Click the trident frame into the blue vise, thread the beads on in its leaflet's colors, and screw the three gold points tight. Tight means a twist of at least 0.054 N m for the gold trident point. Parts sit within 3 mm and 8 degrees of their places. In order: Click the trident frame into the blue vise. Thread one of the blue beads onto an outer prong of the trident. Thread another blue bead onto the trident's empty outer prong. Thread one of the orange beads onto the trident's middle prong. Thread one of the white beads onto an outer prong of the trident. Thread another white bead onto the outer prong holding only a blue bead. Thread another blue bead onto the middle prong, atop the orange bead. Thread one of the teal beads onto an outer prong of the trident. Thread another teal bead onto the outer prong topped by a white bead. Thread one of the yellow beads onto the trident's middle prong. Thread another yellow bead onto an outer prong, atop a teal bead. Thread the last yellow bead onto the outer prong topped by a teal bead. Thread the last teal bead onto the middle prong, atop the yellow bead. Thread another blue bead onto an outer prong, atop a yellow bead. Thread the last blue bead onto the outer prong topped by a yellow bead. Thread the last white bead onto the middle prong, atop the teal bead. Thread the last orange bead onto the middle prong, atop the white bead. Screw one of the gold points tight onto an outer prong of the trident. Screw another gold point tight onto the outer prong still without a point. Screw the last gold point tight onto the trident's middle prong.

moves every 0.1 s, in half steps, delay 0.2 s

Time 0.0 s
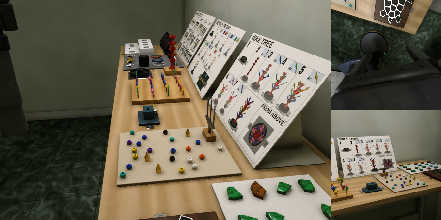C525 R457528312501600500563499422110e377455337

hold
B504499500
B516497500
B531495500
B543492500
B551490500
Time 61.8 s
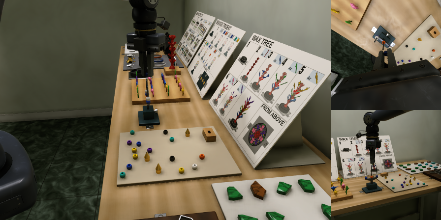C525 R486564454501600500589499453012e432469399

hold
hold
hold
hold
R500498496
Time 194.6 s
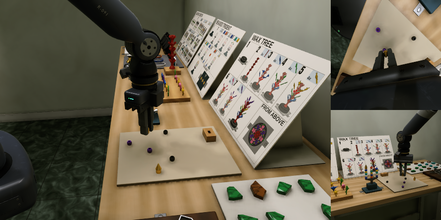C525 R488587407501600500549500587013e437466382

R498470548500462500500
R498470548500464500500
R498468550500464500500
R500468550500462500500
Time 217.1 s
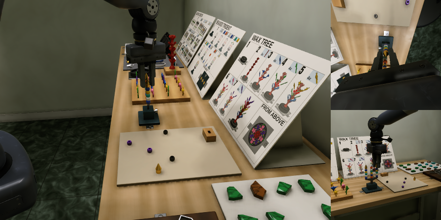C525 R486570447501600500416501446020e433469397

R500498498500390500500
R500498498500390500500
R498498498500390500500
R500500498500388500500
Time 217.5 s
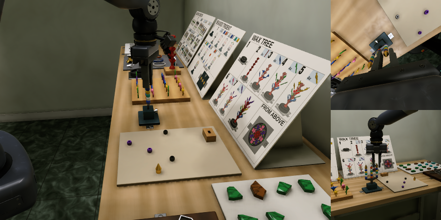C525 R487570447501600500484500401020e433469397

R500500498500390500500
R500498498500390500500
R498498498500390500500
R498498498500390500500
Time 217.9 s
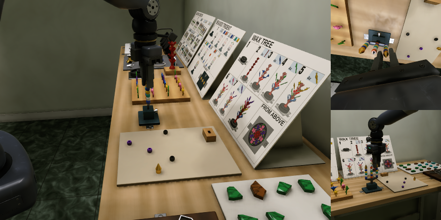C525 R487571447501600501563500422020e433469397

R500500498500392500500
R500500498500390500500
R500498498498390500500
R500498498498390500500
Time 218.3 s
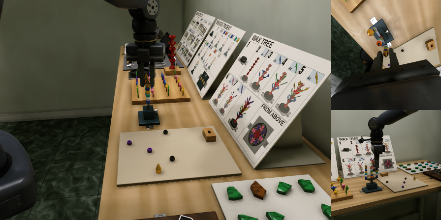C525 R486570447501600501600499494020e433469397

R498498498500390500500
R498498498500392500500
R500498498500390500500
R500500498500390500500
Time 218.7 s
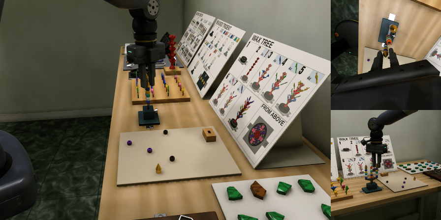C525 R486571447501600500571499570020e433469397

R500500498500390500500
R500498498500390500500
R500498498500398500500
R500498498500436500500
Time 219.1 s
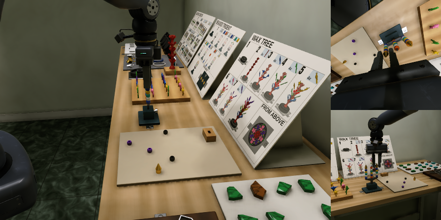C525 R486571447501600500496500600020e433469397

R498498498500478500500
hold
hold
R500500498500500500480
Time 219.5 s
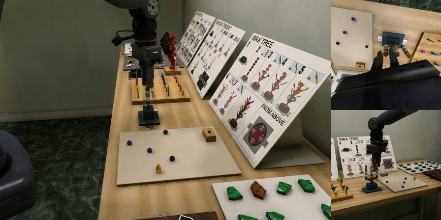C525 R487570447501600500449500586020e433469397

hold
hold
hold
R500498498502508500500
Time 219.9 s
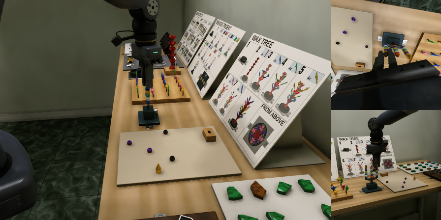C525 R486571447501600500448500586014e433469397

R500498498502548500500
R500498498500588500500
R500498498500606500500
R500498498500610500500
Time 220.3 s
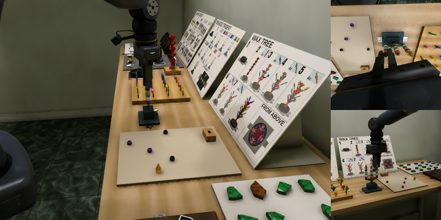C525 R486571447501600501471500596013e433469397

R500498498500610500500
R500498498500610500500
R500498498500610498500
R500498498500610498500
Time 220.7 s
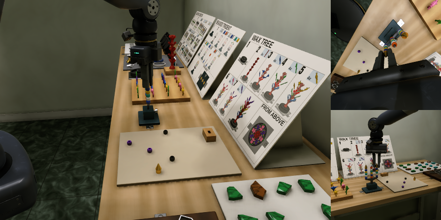C525 R486571447501600500551499586013e433469397

R500498498502610500500
R500498498502610500500
R500498498500610500500
R500498498500608500500
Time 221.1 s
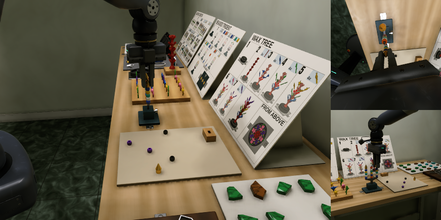C525 R486571447501600501598499519013e433469397

R500498498500610498500
R500498498500610498500
R500498498500612500500
R500498498502610500500
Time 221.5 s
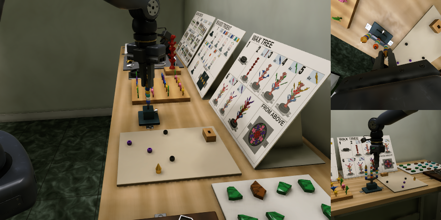C525 R486571447501600500580499440013e433469397

R500498498500610498500
R500498498500608500500
R500498498502610500500
R500498498500612500500
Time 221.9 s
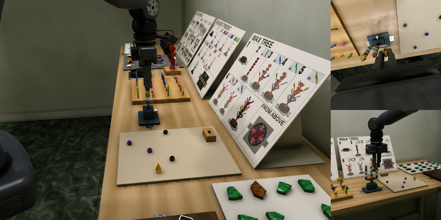C525 R486571447501600500510500401013e433469397

R500498498500610500500
R500498498500610498500
R500498498500610498500
R500498498500610500500
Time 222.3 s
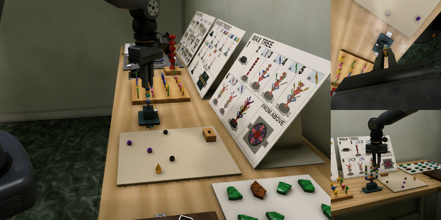C525 R486571447500600500433501426013e433469397

R500498498502610500500
R500498498500608498500
R500498498500608498500
R500498498500602500500
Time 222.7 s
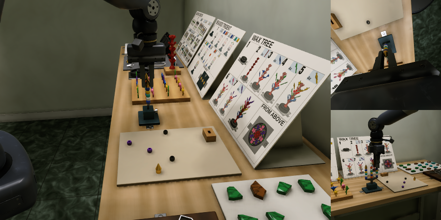C525 R486571447501600501400501501013e433469397

R500498498500564500500
R500498498500522498500
hold
R500498498500500500500
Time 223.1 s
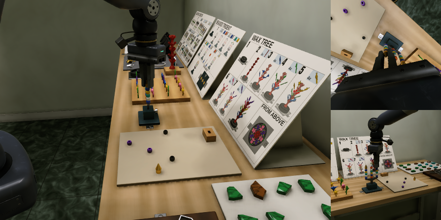C525 R486571447501600500417500556013e433469397

hold
R500498498500500500510
R500498498500500500507
hold
hold
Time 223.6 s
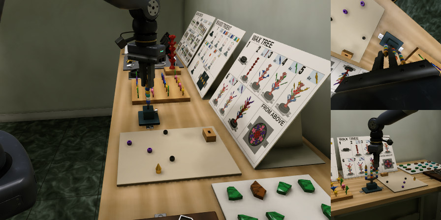C525 R487571447501600500418500557020e433469397

R498498498500492500500
R498498498500454500500
R500500498500412500500
R500500498500394500500
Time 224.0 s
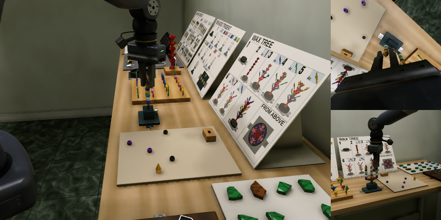C525 R486571447501600500414500550020e433469397

R500498498500390500500
R498498498500388500500
R498498498500388500500
R500498498500392500500
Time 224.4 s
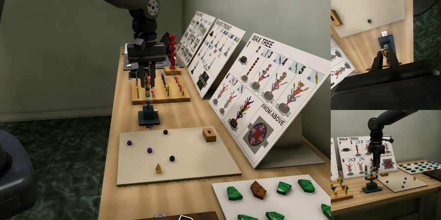C525 R487571447501600500404501474020e433469397

R500498498500390500500
R500500498500390502500
R500500498500390502500
R500500498500390500500
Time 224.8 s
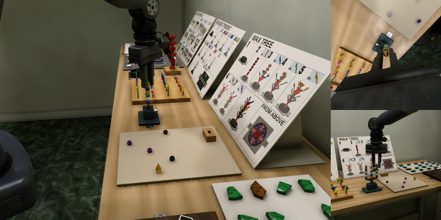C525 R486571447501600500454501411020e433469397

R498498498500390500500
R498498498500388500500
R500498498500390500500
R500498498500390500500
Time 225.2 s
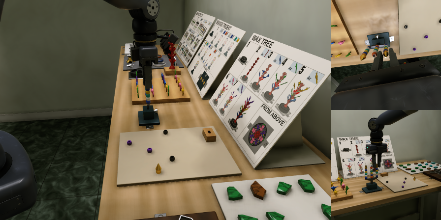C525 R486571447501600500536500407020e433469397

R500498498500390500500
R500498498500390500500
R500500498500390500500
R500500498500390500500
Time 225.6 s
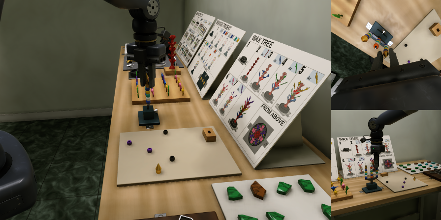C525 R487571447501600501593499464020e433469397

R498498498500390500500
R498498498500390500500
R500498498500390500500
R500500498500390500500
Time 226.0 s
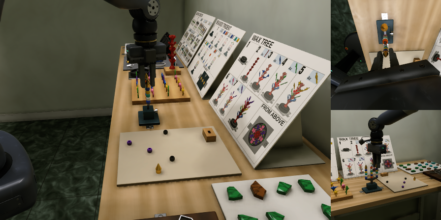C525 R486571447501600501589499545020e433469397

R500500498500390500500
R498498498500390500500
R498498498500390500500
R500498498500388500500
